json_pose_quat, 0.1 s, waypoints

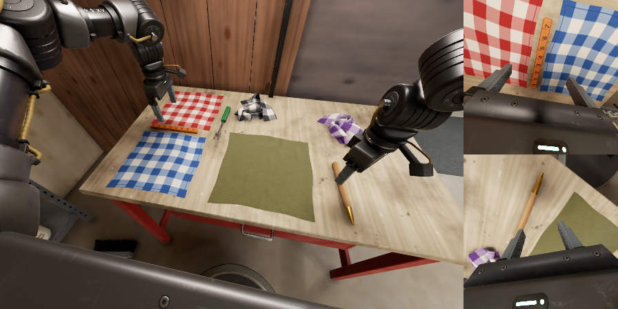R 438 -247 945, 0 0 -100, -67 74 0, 66. L 630 359 935, 0 0 -100, -100 -2 0, 110. Base. Camera 126 14 1338, 63 12 -77, 18 -98 0
{"right": {"position": [0.438, -0.247, 0.945], "rotation": [0.000, -0.358, 0.934, 0.001], "gripper": 0.066}, "left": {"position": [0.630, 0.359, 0.935], "rotation": [0.001, 0.713, -0.701, 0.002], "gripper": 0.110}, "base": [0.000, 0.000, 0.000]}

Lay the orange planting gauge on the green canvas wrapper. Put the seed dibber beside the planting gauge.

{"right": {"position": [0.445, -0.255, 0.935], "rotation": [0.000, -0.283, 0.959, 0.001], "gripper": 0.063}, "left": {"position": [0.630, 0.359, 0.934]}, "base": [0.000, 0.000, 0.001]}
